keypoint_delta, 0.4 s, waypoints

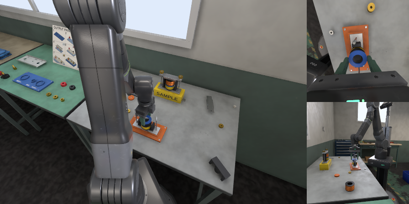R -38 617 462, -1 100 0, 42 0 91, 57. Base. Head -27 47. Camera 1508, 0 73 68, 100 0 0

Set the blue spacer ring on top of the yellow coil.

R499504500505501509496501491 B500500500 E501500
